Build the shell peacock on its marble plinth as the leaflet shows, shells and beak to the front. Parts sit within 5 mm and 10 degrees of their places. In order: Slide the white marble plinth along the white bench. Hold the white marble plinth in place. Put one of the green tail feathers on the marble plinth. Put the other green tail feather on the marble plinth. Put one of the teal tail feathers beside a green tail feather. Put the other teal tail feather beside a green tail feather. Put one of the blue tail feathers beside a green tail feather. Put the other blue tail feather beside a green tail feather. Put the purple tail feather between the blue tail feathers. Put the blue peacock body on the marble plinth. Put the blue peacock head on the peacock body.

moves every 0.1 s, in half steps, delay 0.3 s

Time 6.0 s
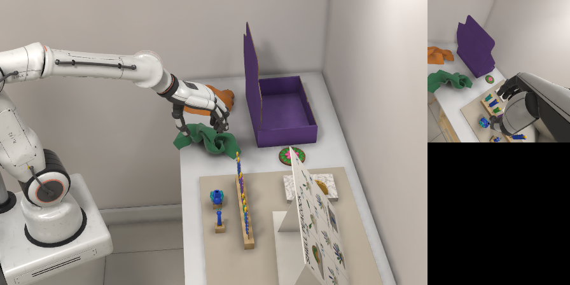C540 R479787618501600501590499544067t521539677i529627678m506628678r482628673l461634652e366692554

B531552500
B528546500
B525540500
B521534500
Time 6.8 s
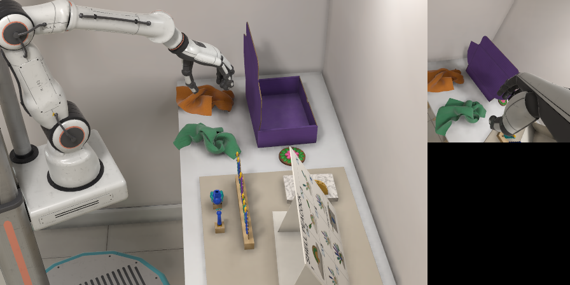C540 R484787666501600500590499544067t521539677i529627678m506628678r482628673l461634652e370692600

hold
R503496495500502500500 B500500500
R526484484499516498500
R548472473497530500500
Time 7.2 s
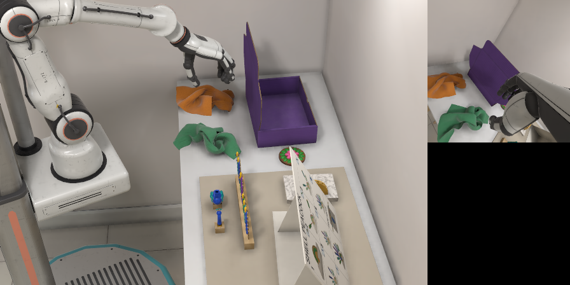C540 R484787672501600500590499544067t521539677i529627678m506628678r482628673l461634652e370692604

R559466464497536500500
R559470462496536498500
R559474462496536498500
R559480464496536498500
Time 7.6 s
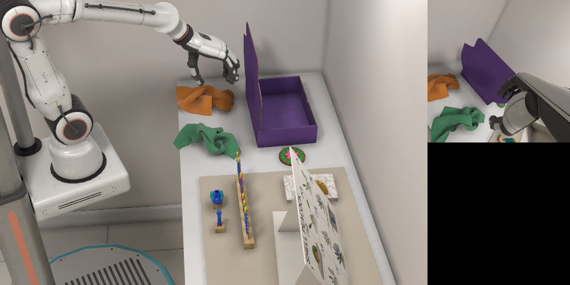C540 R491783668500600499595500531067t521539677i529627678m506628678r482628673l461634652e374692606

R559484464495536497500
R556488464495536497500
R555492463495536497500
R555498463494536499500
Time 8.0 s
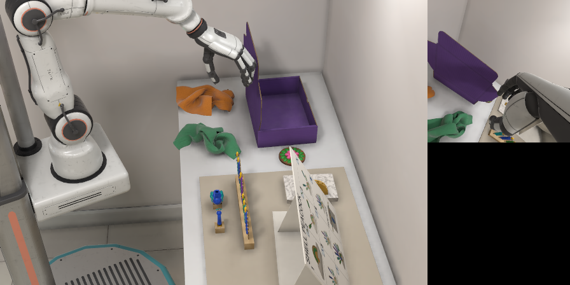C540 R504779660500600498600500504067t521539677i529627678m506628678r482628673l461634652e382691611

R555502463494536499500
R553508464495536497500
R553512464495536497500
R553516464496536498500
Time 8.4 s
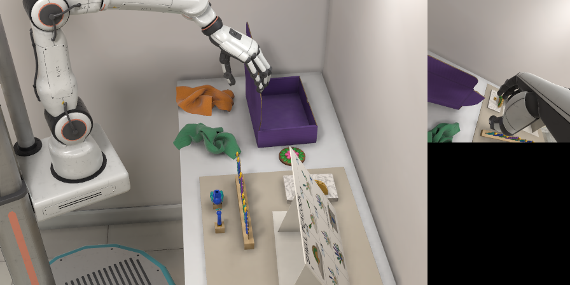C540 R516778653499600495597500476067t521539677i529627678m506628678r482628673l461634652e393691616

R552520465496536498500
R550524464496536498500
R549530462496536498500
R549534462496536498500
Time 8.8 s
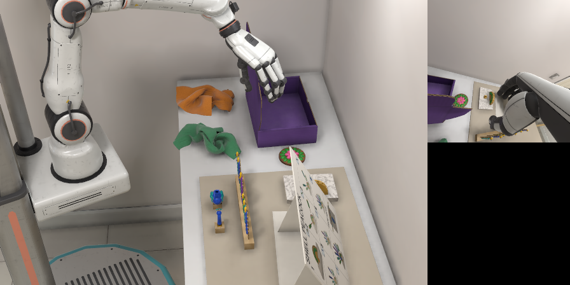C540 R528781645498600493587499451067t521539677i529627678m506628678r482628673l461634652e407693622

R549538465496536498500
R546542465495534497500
R546548465493534498500
R546550465496536498500
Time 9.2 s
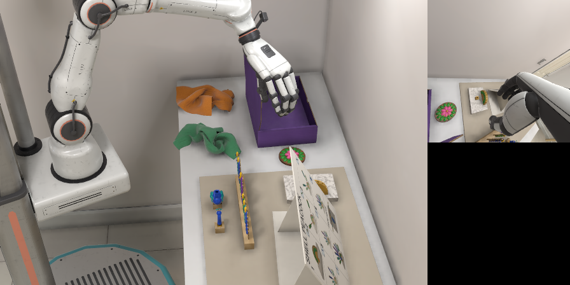C540 R539788637496600492570497429067t521539677i529627678m506628678r482628673l461634652e423699627

R546556465496536498500
R545560463496536498500
R543564467496534498500
R543570464496534498500
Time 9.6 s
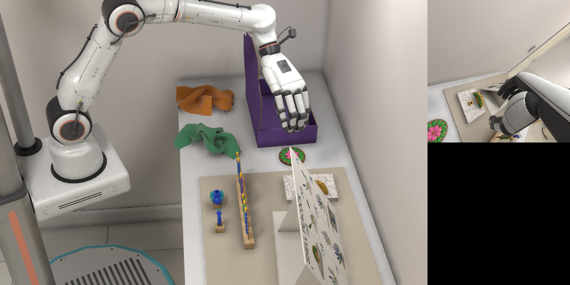C540 R549799629494599490548494413067t521539677i529627678m506628678r482628673l461634652e440710631

R543574464496534498500
R542574466497534497500
R532570473499526498500
R520554483499516498500
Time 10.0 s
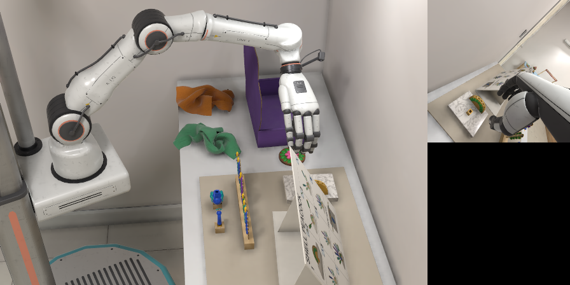C540 R559814622491599489523491403067t521539677i529627678m506628678r482628673l461634652e458729632

R510530490499508498500
R505510496499504498500
R500500500
hold
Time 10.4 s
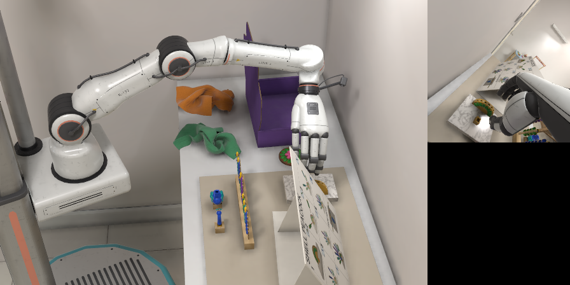C540 R566828617490599489505490401067t521539677i529627678m506628678r482628673l461634652e467746632

hold
hold
hold
hold
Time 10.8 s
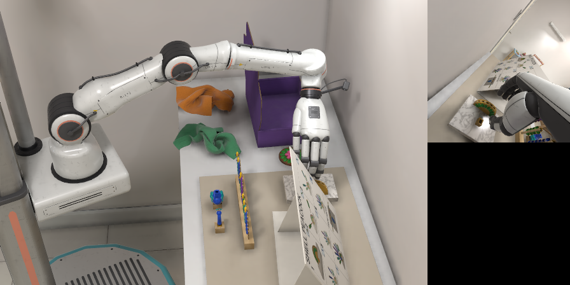C540 R566828616490599489504489401067t521539677i529627678m506628678r482628673l461634652e467746632

R496496498
hold
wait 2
R503524503
R505552506501498502500
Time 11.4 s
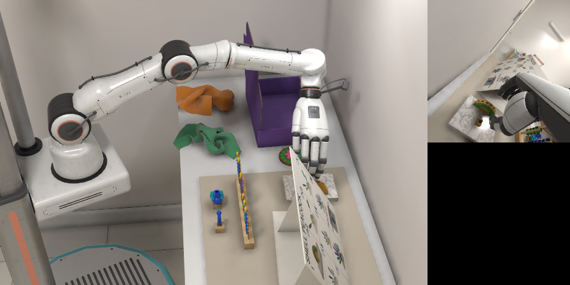C540 R566828616490599489504489401067t521539677i529627678m506628678r482628673l461634652e467746632

R504562505
R501544502
R497530500
R497520500
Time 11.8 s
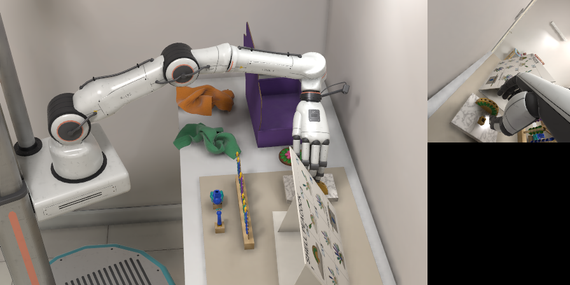C540 R567836617489599489505490401067t521539677i529627678m506628678r482628673l461634652e469752633

R500512500
R500504500
R497502500
hold
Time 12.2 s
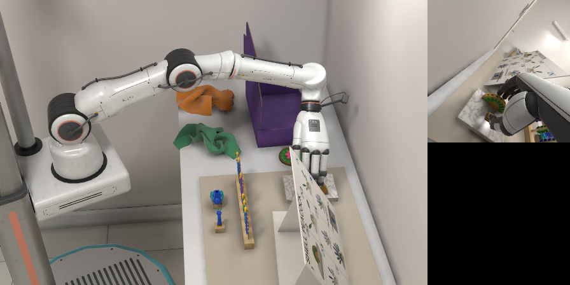C540 R567842617489599489505490401067t521539677i529627678m506628678r482628673l461634652e470754633

hold
hold
Ri501484500m500487500r500484500l496496501
Ri503490502m499492503r498485500l495493503
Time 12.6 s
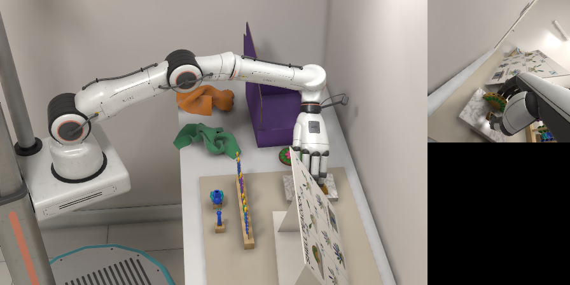C540 R567843617490599489505490401067t521539677i529627678m506628678r482628673l461634652e470754633

Ri502491502m499492503r499486500l496492503
Ri503493502m498492503r500488500l499492502
Ri502493502m498492503r501489500l499498500
Ri502491502m498491502r501489500l500498500
Ri500490501m500488500r500489500l501496500
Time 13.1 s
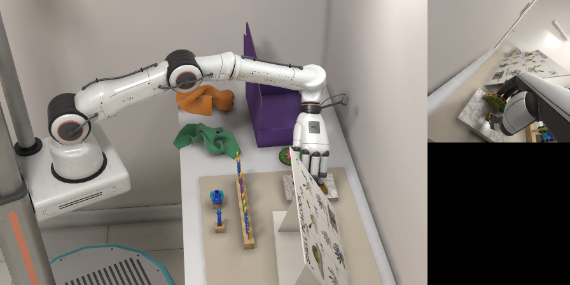C540 R567843617490599489505490401059t521539677i532619680m505619681r481613673l456626655e470754633

Rr500488499l502494501
Rl502494501
Rl502494500
Ri500496500l501496500
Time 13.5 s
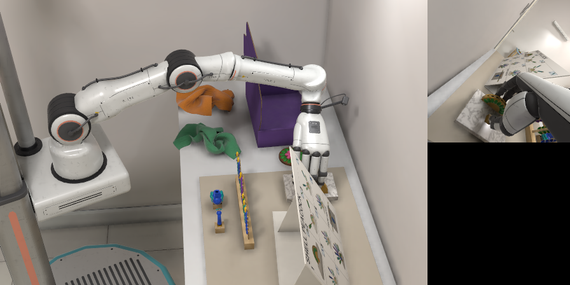C540 R567843617490599489505490401051t522540677i534611682m503611683r482603674l457621656e470754633

Ri500495500l501497500
Ri500494500m500496499l501496500
Ri500494500m500494499
Rm500493500r501495499
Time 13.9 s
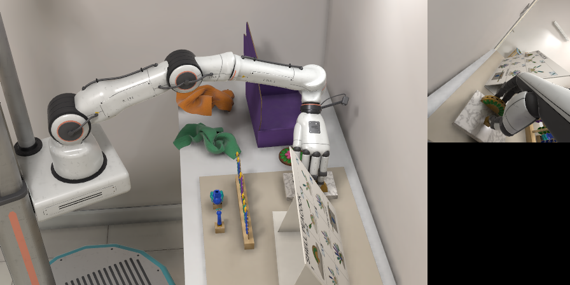C540 R567843617489599489505490401047t522540677i533607682m503607683r481599673l459614656e470754633

Rm500493500r501494499l501497499
Rr501493499l501497499
Ri499496500m500495499l501497499
Ri499495500
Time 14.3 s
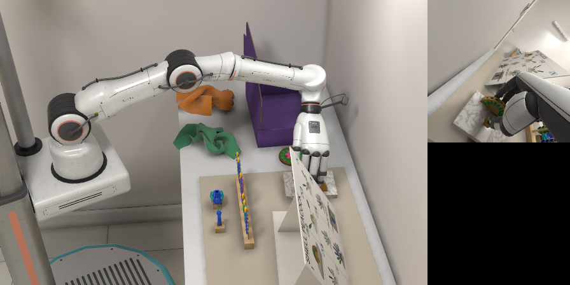C540 R567843617490599489505490401043t522540677i534604682m503603683r482596673l460610656e470754633

Ri500494500r500497500l500499500
Ri500494499m500496499
Ri500494499m500495499r500499500
Rm500493499
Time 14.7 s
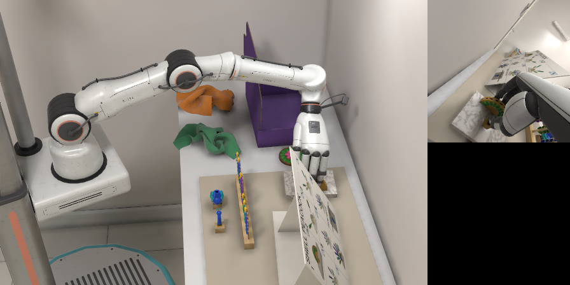C540 R567843617489599489505490401039t522540677i533600682m503600682r482592672l461606655e470754633

Rm500493499r500501500
hold
Ri499496500r500499500
Ri499495500m501495499
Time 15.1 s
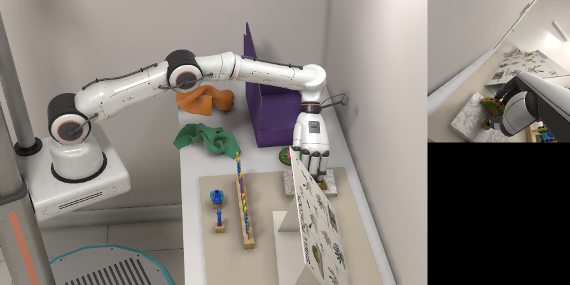C540 R567843617489599489505490401036t522540677i534597682m503596682r482590672l461606655e470754633

Ri499494499m501496499
Ri500493499
hold
Rm500496499
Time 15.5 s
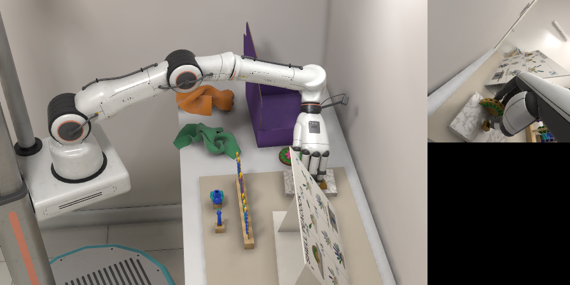C540 R567843617490599489505490401034t522540677i533595682m503593682r482589672l461606655e470754633

Rm500494499
Rm500493499
Rm501493499
Ri499496500
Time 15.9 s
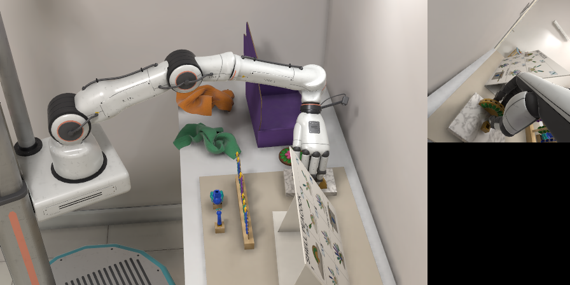C540 R567843617490599489505490401031t522540677i533592681m503591681r482589672l461606655e470754633

Ri499495499
Ri499493499
Ri500493499
Ri500494499
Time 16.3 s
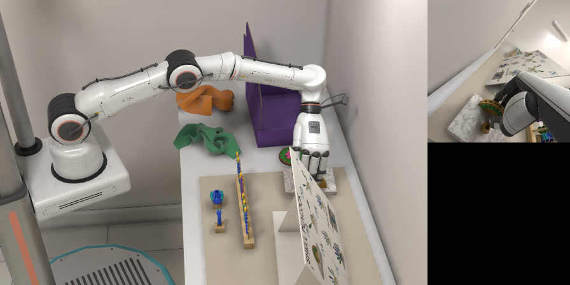C540 R567843617490599489505490401028t522540677i533589681m504588681r482589672l461606655e470754633

Rm500497499
Rm500495499
Rm500494499
Rm501493498
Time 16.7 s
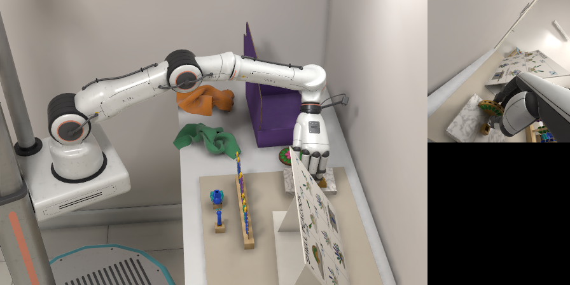C540 R567843617490599489505490401025t522540677i533586681m504585681r482589672l461606655e470754633

Ri499497499
Ri499495499
Ri499493499
Ri499492498
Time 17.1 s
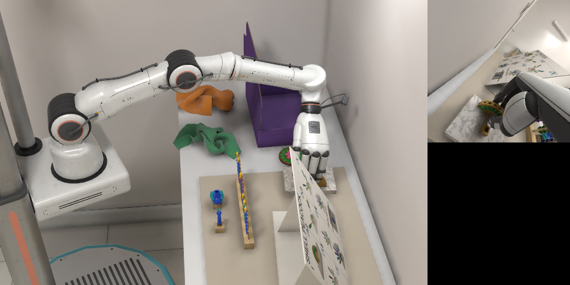C540 R567843617490599489505490401023t522540677i533584681m504582681r482589672l461606655e470754633

Rm500497499
hold
hold
hold
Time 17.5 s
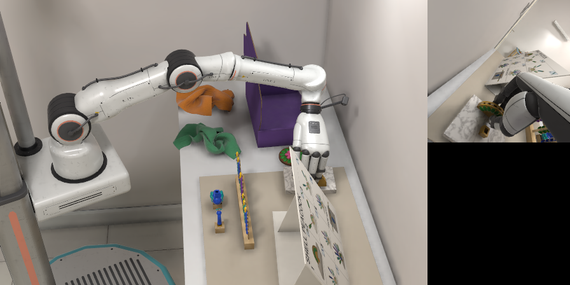C540 R567843617490599489505490401019t522540677i532580680m505580680r482589672l461606655e470754633

Ri500498500m500498499
R498498501
R498504501510504500500
R500514503520510499500i500498499
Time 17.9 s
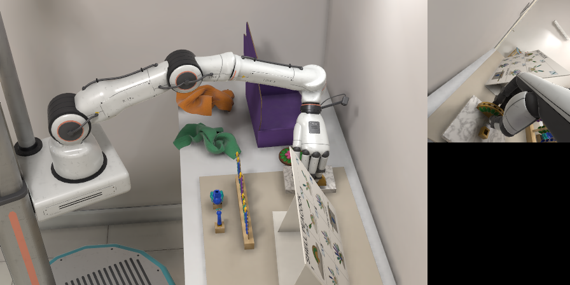C540 R567843617489599489505490401018t522540677i532579679m504579679r482589672l461606655e470754633

R500512500517508499500
R498506501
hold
hold
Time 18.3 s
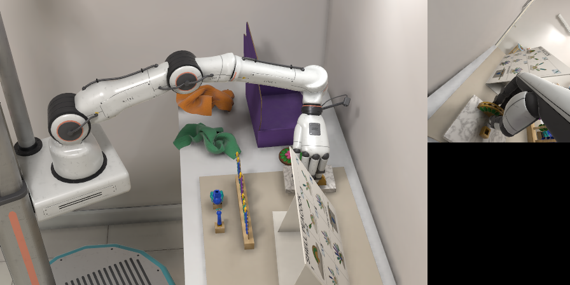C540 R567845618490599498501498400018t522540677i532579680m504579679r482589672l461606655e471755631

hold
hold
Rt500504500i499500500m500495499r500495499
Rt501520498i498504500m500500499r500503500
Rt500519499i497498499m500504500r500506500
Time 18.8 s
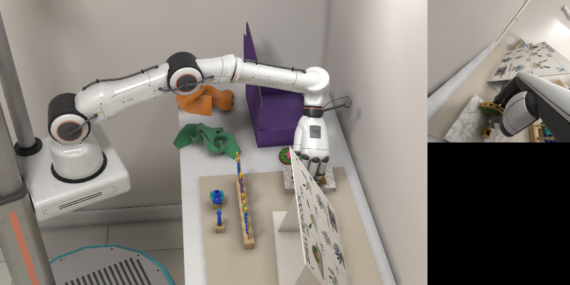C540 R567845618490599500500500400017t522540677i532578679m504578679r482589672l461606655e471755631

Rt498519498m500508500r500509501
R498500494500502500500t498525494i498493497m500508499
Rt499532490i499491497
Rt500532490m500499500
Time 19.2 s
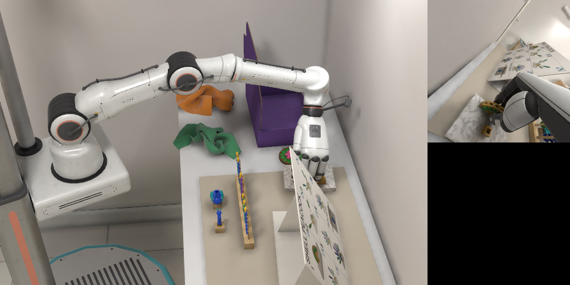C540 R567845619490599500501500400014t521547678i530582680m504583679r482594672l461606655e470754631

R498500494500500500500t502529490i500488496m500495500
Rt503527491i500486495m500493500
Rt506526492m500493500
Rt508526491m501490499
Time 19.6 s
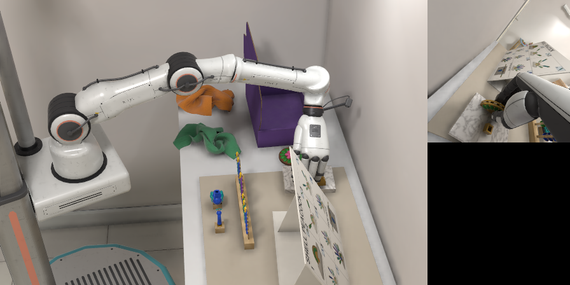C540 R567845619490599500500500400013t519552678i529586681m504587679r482596673l461606655e471755631

Rt508526491m501489498
Rt508526491m502487496
Rm502485493
R499500496502496499500m502485493
R501498494500490497500
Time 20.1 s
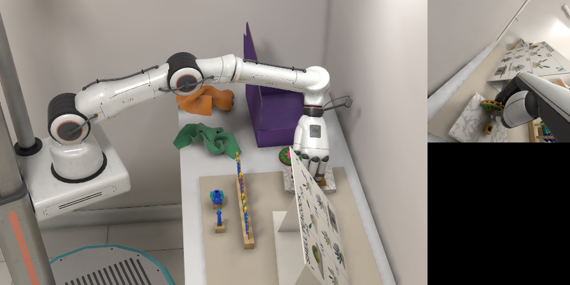C540 R567845618490599500500500400013t521552678i530585680m503585681r482596673l461606655e471755631

R503498495499484498500
R506498495500478500500
R508498494500472500500
R509498492499466498500
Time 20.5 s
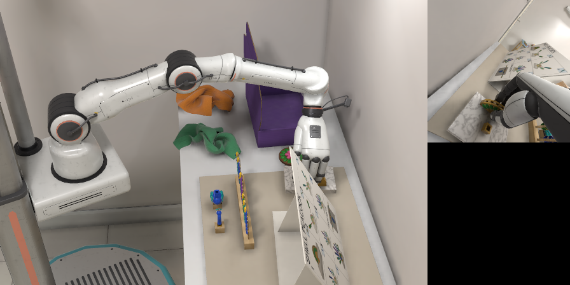C540 R568845618490600500505501400012t523551678i530585680m504584680r482596673l461606655e469751630

R511498494499464498500
R512498495499464498500
R512498498499462498500
R510500500500462497500t497527490m499503500
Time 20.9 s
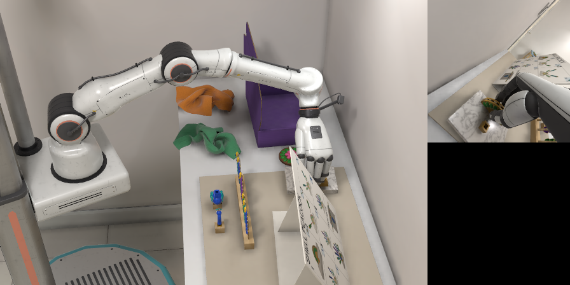C540 R569845618490599498527501404011t526551678i530587680m504581680r482596673l461606655e466743629

R510500500500462497500t493527490m499507500
R510500502500464497500t490527490m498509501
R507500502500462500500t489525491m499505501
R507500502500460500500i500480494m500498500
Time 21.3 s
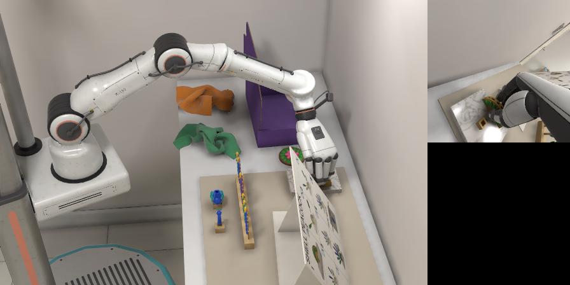C540 R571845617491600495552501415011t529552678i529589681m504580679r482596673l461606655e463735628

R505500503502460499500t488523491m501496500
R504500505502460499500
R502500506502460499500
R501500504502460499500
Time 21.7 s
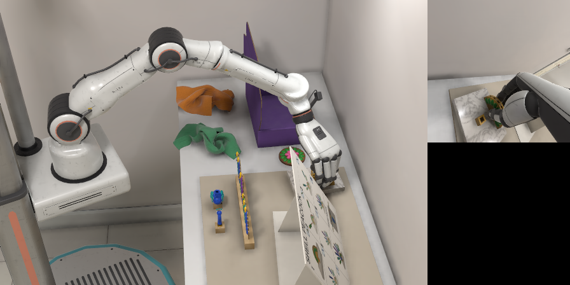C540 R573845618493599493573500431013t529554678i528591681m503585679r482596673l461606655e460730625

R502500506502460499500
R501500504500462500500
R499500506501460502500
R498500507503460500500
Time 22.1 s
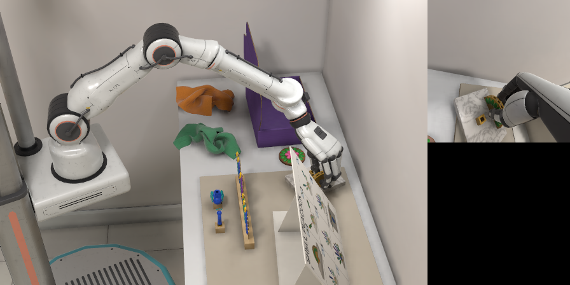C540 R574845619496599491589499454012t529555678i527592681m504582679r482596673l461606655e457726622

R496502508503460500500
R496502508501460502500
R496502508501464502500
R495502507503466500500
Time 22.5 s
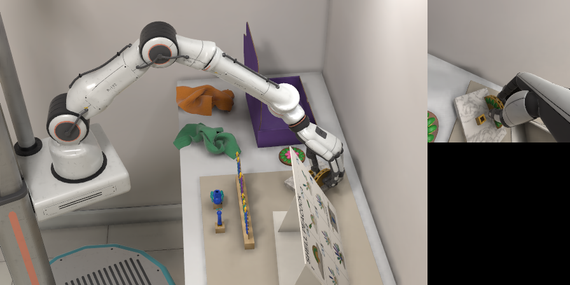C540 R575845620499599490598499480012t529555677i527592681m504582679r482596673l461606655e456723619

R494502508504468502500
R494502508503470503500
R494502508501470502500
R492502509501470502500
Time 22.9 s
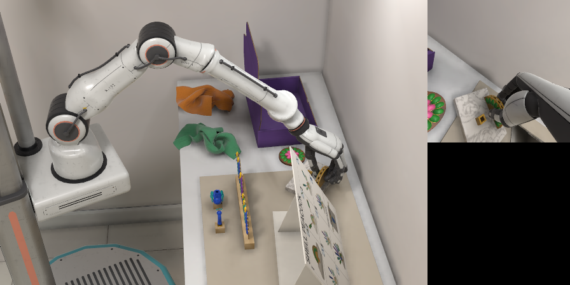C540 R575845621501599490600499504012t529555677i527592681m504582679r482596673l461606655e455722616

R492502509503470503500
R493502511504470502500
R493502511504466502500
R492502512501464502500
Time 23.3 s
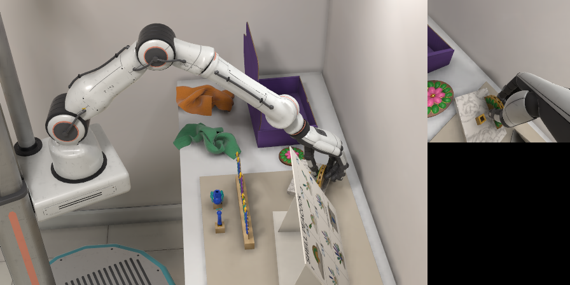C540 R575845622503599489597499524012t529555677i527592681m504582679r482596673l461606655e455723614

R492502509501468502500
R494500508503474503500
R495500507503484503500
R495500504501494502500
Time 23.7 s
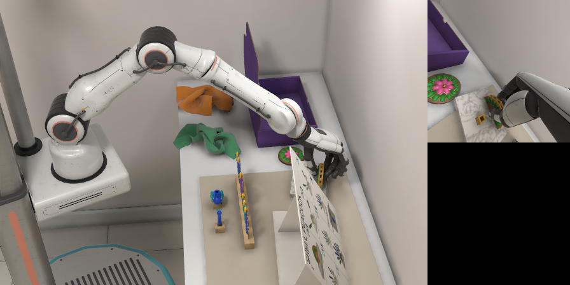C540 R574845624506599490589499545012t529555677i527592681m504582679r482596673l461606655e456724611

R497500503501508502500
R497502503501518502500
R497500503501520502500
R498500504501518502500
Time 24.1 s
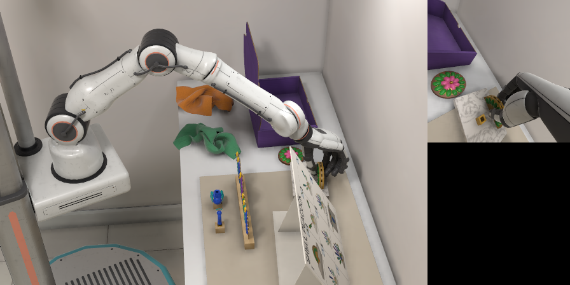C540 R574845624506599491587499550012t529555677i528592681m504582679r482596673l461606655e456724611

R498500501498512501500
R498500501498504501500t497521492m500498499
Rt496521492m500497499
Rt495522492m501495499
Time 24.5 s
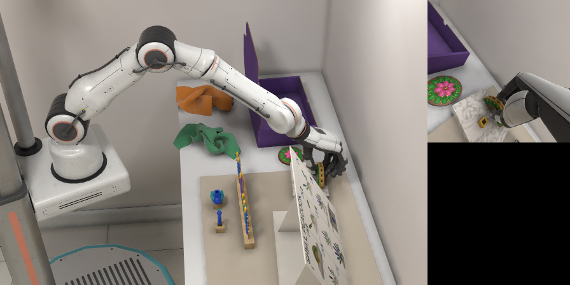C540 R574845625505600491593499536012t526554677i528591681m504583679r482596673l461606655e455723613

R497500500t493522491m501494498
Rt491523491
Rt490523491m501494498
hold
Rt505495500i502505500m500509500r500507500
Rt515486499i503507500m500508499
